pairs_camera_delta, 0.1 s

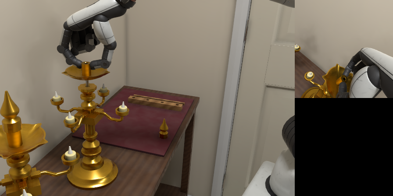R -157 -75 824, -9 91 40, -98 -16 15, 7, tips 24 46 154, 26 85 157, 9 64 89, -15 60 80, -31 59 72. Base. Camera 1345, 2 -91 -42

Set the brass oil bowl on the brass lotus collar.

position x=-1 y=+17 z=+7 rotation rx=-4.9 ry=-0.7 rz=+0.7 grip=-7 thumb thumb_x=+2 thumb_y=+9 thumb_z=-4 index index_x=+2 index_y=-9 index_z=-5 middle middle_x=+0 middle_y=-1 middle_z=+0 ring ring_x=+0 ring_y=+1 ring_z=-1 little little_x=+1 little_y=+0 little_z=+0 | base forward=+0 left=+0 turn_left=+0.0
